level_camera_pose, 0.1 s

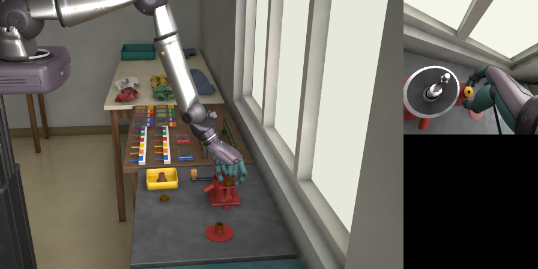R 87 630 1166, 1 100 0, 93 -1 -36, 38, tips 15 20 124, 24 73 126, 7 74 125, -10 40 66, -22 39 60. Base. Camera 751, 0 38 92, 100 0 0
R522658541501600500593499464038t500500500i500500500m500500500r500500500l500500500 B500500500

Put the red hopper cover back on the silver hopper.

R521654540500600500593500464038m500501500l501500499
